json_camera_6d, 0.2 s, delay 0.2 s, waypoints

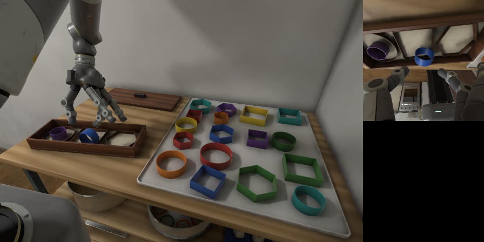R -320 -4 672, -5 99 9, 96 8 -27, 72, tips 0 -49 176, 30 124 157, 0 47 178, -30 125 157. Base. Camera 458, -2 -85 -53
{"arm": {"position": [-0.320, -0.004, 0.672], "rotation": [0.272, -0.070, 0.960, 0.961, 0.076, -0.267], "gripper": 0.072, "thumb": [0.000, -0.049, 0.176], "index": [0.030, 0.124, 0.157], "middle": [0.000, 0.047, 0.178], "ring": [-0.030, 0.125, 0.157]}, "base": [0.000, 0.000, 0.000]}

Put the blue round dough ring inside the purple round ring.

{"arm": {"position": [-0.318, 0.005, 0.677], "rotation": [0.286, -0.047, 0.957, 0.956, 0.079, -0.282], "gripper": 0.073, "thumb": [0.000, -0.049, 0.176], "index": [0.030, 0.124, 0.157], "middle": [0.000, 0.047, 0.178], "ring": [-0.030, 0.125, 0.157]}, "base": [0.000, 0.000, 0.000]}
